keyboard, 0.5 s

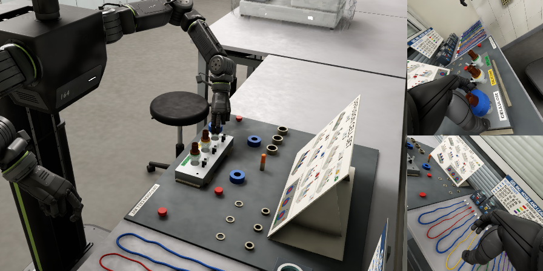R -274 576 598, 0 100 0, 99 0 -16, 42, tips 13 12 105, 20 66 105, 5 67 105, -8 33 55, -18 33 50. L 59 709 1170, 0 100 4, 3 -4 100, 55, tips 13 -5 104, 20 -73 105, 5 -73 105, -9 -34 55, -18 -32 50. Base. Camera 1602, 1 54 84, 100 -3 0

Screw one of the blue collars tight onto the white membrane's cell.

L> s2 q46
